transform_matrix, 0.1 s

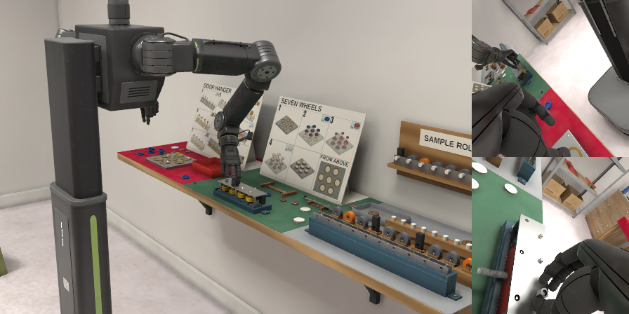R 346 -178 67, 0 0 -100, -48 -88 0, 16, tips 13 25 104, 20 53 105, 5 54 105, -8 34 55, -18 33 50. L 313 357 180, 0 0 -100, 14 99 0, 18, tips 13 -18 104, 13 -61 106, 6 -37 62, -8 -34 55, -18 -33 50. Base. Camera -704 -1614 640, 57 78 -27, 81 -59 1
right matrix: 0.880 -0.476 0.000 0.346 -0.476 -0.880 0.000 -0.178 0.000 0.000 -1.000 0.067; gripper: 0.016; thumb: 0.013 0.025 0.104; index: 0.020 0.053 0.105; middle: 0.005 0.054 0.105; ring: -0.008 0.034 0.055; little: -0.018 0.033 0.050
left matrix: -0.990 0.143 -0.002 0.313 0.143 0.990 0.001 0.357 0.002 0.000 -1.000 0.180; gripper: 0.018; thumb: 0.013 -0.018 0.104; index: 0.013 -0.061 0.106; middle: 0.006 -0.037 0.062; ring: -0.008 -0.034 0.055; little: -0.018 -0.033 0.050
base: 0.000 0.000 0.000

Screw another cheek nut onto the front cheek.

right matrix: 0.855 -0.518 -0.001 0.346 -0.518 -0.855 -0.001 -0.178 0.000 0.001 -1.000 0.066; gripper: 0.008; thumb: 0.013 0.028 0.104; index: 0.020 0.048 0.105; middle: 0.005 0.051 0.105
left matrix: -0.990 0.142 -0.001 0.313 0.142 0.990 0.003 0.357 0.002 0.003 -1.000 0.180; thumb: 0.013 -0.018 0.105; index: 0.012 -0.060 0.105; ring: -0.008 -0.034 0.054; little: -0.017 -0.033 0.050
